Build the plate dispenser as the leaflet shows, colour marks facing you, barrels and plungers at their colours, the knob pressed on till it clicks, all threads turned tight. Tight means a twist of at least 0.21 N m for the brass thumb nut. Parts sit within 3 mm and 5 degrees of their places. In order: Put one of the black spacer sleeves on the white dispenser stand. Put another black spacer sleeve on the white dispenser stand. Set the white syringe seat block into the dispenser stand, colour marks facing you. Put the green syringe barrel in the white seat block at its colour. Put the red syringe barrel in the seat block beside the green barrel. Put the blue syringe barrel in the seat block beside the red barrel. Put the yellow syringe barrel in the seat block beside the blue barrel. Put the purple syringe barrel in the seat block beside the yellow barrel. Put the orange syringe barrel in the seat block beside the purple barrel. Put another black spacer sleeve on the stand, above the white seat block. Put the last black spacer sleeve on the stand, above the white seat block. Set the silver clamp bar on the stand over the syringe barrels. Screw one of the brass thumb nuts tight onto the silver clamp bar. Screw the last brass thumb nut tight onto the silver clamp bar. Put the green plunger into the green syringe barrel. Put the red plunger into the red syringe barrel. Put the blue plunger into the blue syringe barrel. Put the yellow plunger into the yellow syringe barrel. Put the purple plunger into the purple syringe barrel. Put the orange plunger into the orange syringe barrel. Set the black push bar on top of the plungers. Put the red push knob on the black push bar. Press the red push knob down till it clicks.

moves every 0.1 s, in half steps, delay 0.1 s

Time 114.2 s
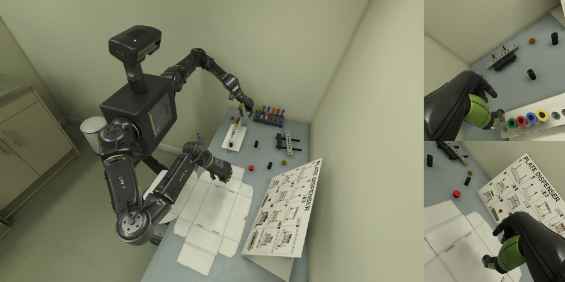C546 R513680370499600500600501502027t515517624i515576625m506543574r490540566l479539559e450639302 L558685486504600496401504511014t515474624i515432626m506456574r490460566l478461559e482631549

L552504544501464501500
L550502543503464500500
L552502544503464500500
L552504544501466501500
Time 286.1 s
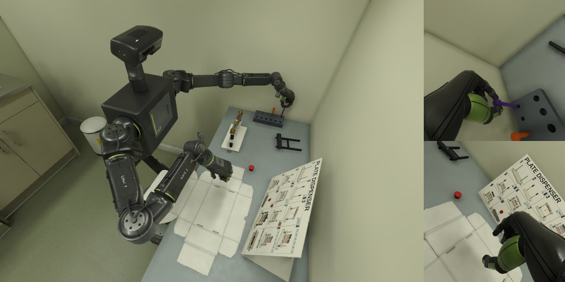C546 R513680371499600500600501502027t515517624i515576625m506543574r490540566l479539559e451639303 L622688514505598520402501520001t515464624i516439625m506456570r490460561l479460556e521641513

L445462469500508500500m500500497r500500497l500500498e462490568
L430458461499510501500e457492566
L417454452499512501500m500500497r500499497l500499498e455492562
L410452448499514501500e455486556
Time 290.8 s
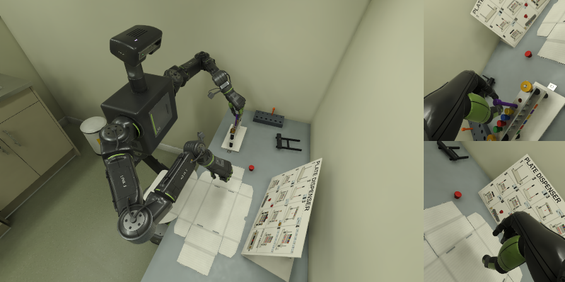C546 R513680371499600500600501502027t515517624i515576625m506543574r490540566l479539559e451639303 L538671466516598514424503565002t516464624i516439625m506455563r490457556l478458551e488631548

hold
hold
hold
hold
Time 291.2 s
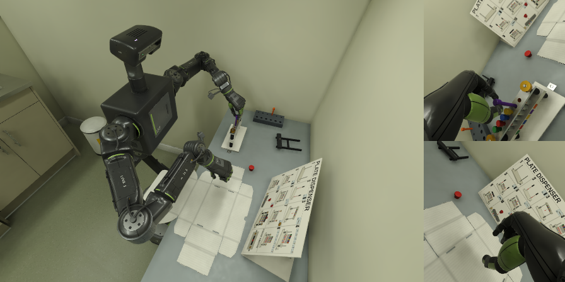C546 R513680371499600500600501502027t515517624i515576625m506543574r490540566l479539559e451639303 L538671466516598514424503565002t516464624i516439625m506455563r490457556l478458551e488631548

hold
hold
hold
L499500499
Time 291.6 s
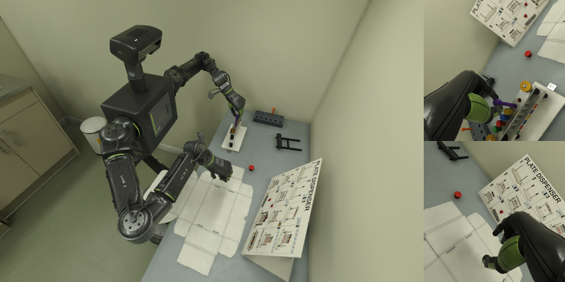C546 R513680371499600500600501502027t515517624i515576625m506543574r490540566l479539559e451639303 L538671466516598514424503565002t516464624i516439625m506455563r490457556l478458551e488631548

L499512499
L497526500
L497540500
L497544500
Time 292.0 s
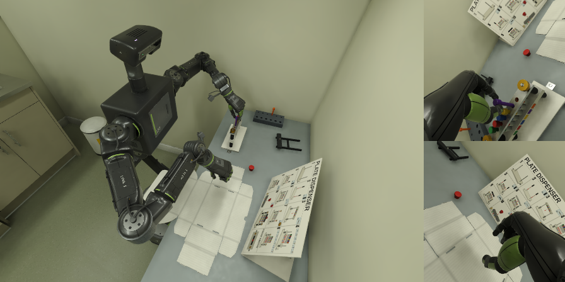C546 R513680371499600500600501502027t515517624i515576625m506543574r490540566l479539559e451639303 L538677465516598514424503565002t516464624i516439625m506455563r490457556l478458551e488632548

L497536500
L497522500
L497514497
L499512499
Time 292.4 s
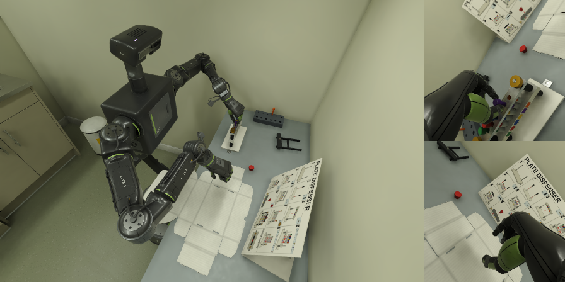C546 R513680371499600500600501502027t515517624i515576625m506543574r490540566l479539559e451639303 L538683465515598514424503565002t516464624i516439625m506455563r490457556l478458551e488633548

hold
L497500500
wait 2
L497498500t501495499i500504499
Lt500501500i500501500
L497496500t500502500i500498500
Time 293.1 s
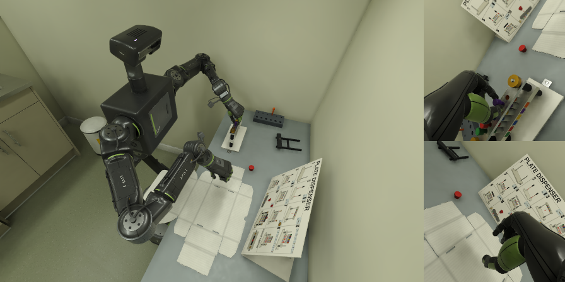C546 R513680371499600500600501502027t515517624i515576625m506543574r490540566l479539559e451639303 L538684465516598514424503565003t516465625i516439625m506455563r490457556l478458551e488633548

L497494500t500504500i500496500
L497482500t500508500i500493500m500500502r500501502l500501501
L500468500i499494500m500499504r500500504l501503503
L509466505500496500500t499505500i499498500m500500506r500503505l500501504
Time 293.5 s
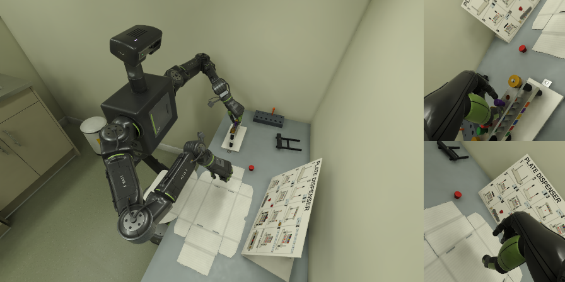C546 R513680371499600500600501502027t515517624i515576625m506543574r490540566l479539559e451639303 L538680466516598514424503565013t516472625i516432625m506455565r490458558l478459552e488632548

L522472512500494500500m500500506r500502507l501502504
L545484525500492500500l501501506
L564496536500488500500r500500504
L579504544500484500500m500500502r500500502
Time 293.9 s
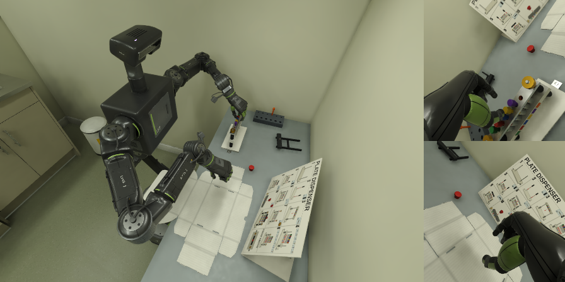C546 R513680371499600500600501502027t515517624i515576625m506543574r490540566l479539559e451639303 L548677471514598515420503559014t515473625i515432625m506455570r490460565l479461558e488632548

L585510547500484500500
L586512548503484500500m500500502r500500501e521506489
L586512548503484500500
L587510547501484499500
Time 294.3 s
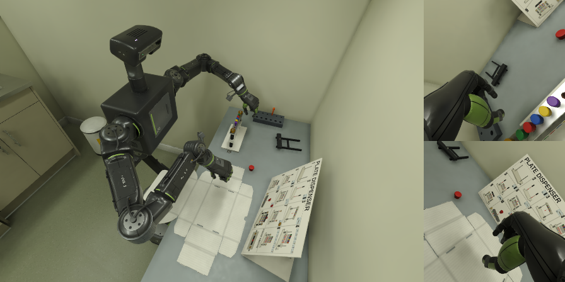C546 R513680371499600500600501502027t515517624i515576625m506543574r490540566l479539559e451639303 L565679481512598517414502550014t515474625i515433625m507455572r490460566l479461559e492633545

L585512547500484500500m500501501
L585512549500484500500
L582512552501484499500m500501501
L578514560501484499500m500500501
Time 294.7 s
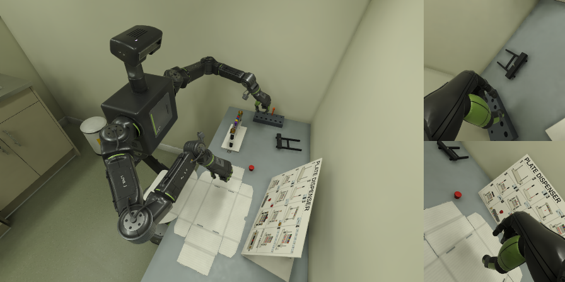C546 R513680371499600500600501502027t515517624i515576625m506543574r490540566l479539559e451639303 L584683492508598518408500539014t515473625i515433625m507456573r490460566l479461559e499637540

L570518566501484499500
L563520570501484499500
L559520575501484499500
L555520571501484499500
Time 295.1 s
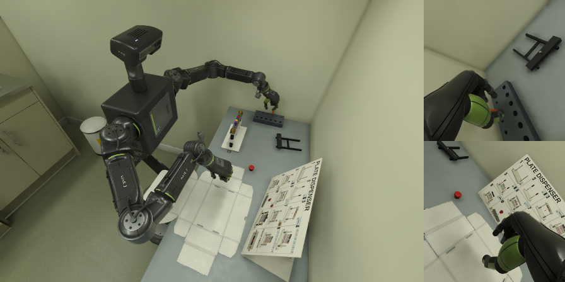C546 R513680371499600500600501502027t515517624i515576625m506543574r490540566l479539559e451639303 L600688507505598519404500528014t515473625i515433625m507456574r490460566l479461559e505641535

L546518563501486499500
L534512546501490499500
L521506530501494499500
L509502514500496497500
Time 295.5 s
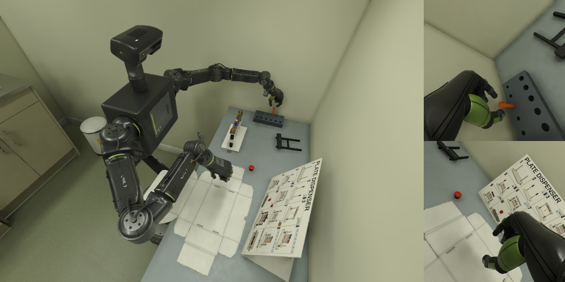C546 R513680371499600500600501502027t515517624i515576625m506543574r490540566l479539559e451639303 L610692521503598520402500518014t515473625i515433625m507456574r490460566l479461559e509642530

L500498503
hold
hold
L499506499
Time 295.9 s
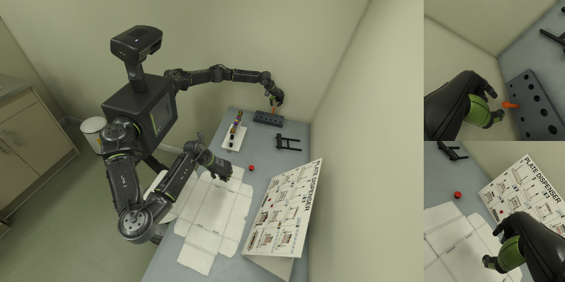C546 R513680371499600500600501502027t515517624i515576625m506543574r490540566l479539559e451639303 L610692521504598520402501518014t515474625i515433625m507456574r490460566l479461559e509643530

L499516499
L497524497
L497526497t500494500i500504500
L496520499
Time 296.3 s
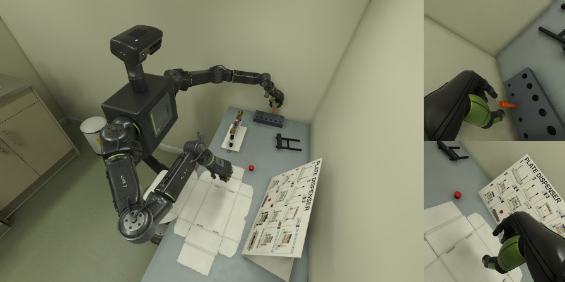C546 R513680371499600500600501502027t515517624i515576625m506543574r490540566l479539559e451639303 L610698521504598520402500517013t515473625i515433625m507456574r490460566l479461559e509645529

L499510499t500494500i500504500
L499502499t500495500i500504500
Lt500495500i500504500
Lt500495500i501505500
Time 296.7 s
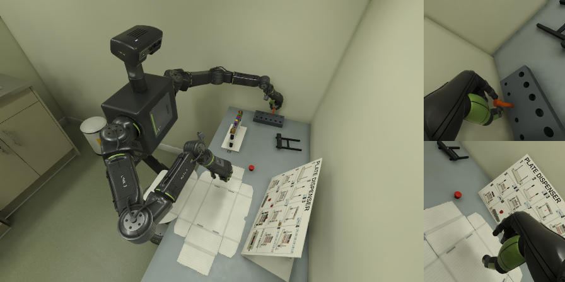C546 R513680371499600500600501502027t515517624i515576625m506543574r490540566l479539559e451639303 L610700521504598520402501518004t515466625i515438625m507456574r490460566l479461559e510645528

Lt500498499i500501499
Lt501494498i501505498m500500499r500500499
L497494500t501490496i501509497m500500497r500500497l500500498
L496480499i502510497l501500497
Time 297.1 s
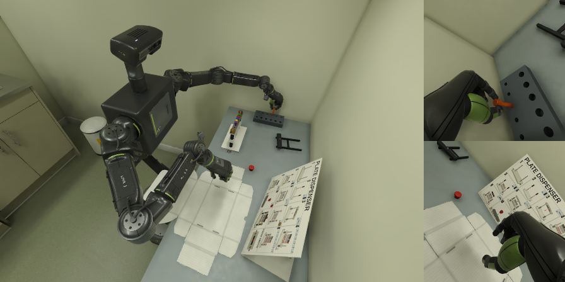C546 R513680371499600500600501502027t515517624i515576625m506543574r490540566l479539559e451639303 L610700521504598520402501518002t515465624i516438625m507456574r490460566l479461559e510645528

L497464497m500500497r500500497e502482504
L497448497500502500500m500500497r500500497l501499497
L493434493501504501500m500500497
L481428483501506501500m500500497r500500497l500500498
